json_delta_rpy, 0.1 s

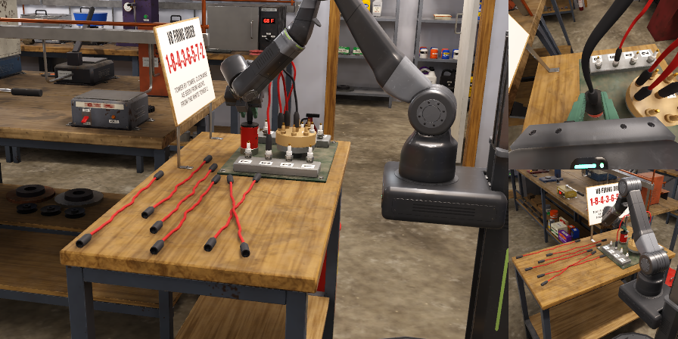R 600 -254 141, -3 -71 -70, -100 3 0, 28. Base. Camera 190 1677 576, 19 -93 -30, -98 -20 2

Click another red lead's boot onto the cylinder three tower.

{"arm": {"position": {"x": 1.1, "y": 5.0, "z": 3.7}, "rotation": {"roll": 0.1, "pitch": 0.4, "yaw": 0.5}}}
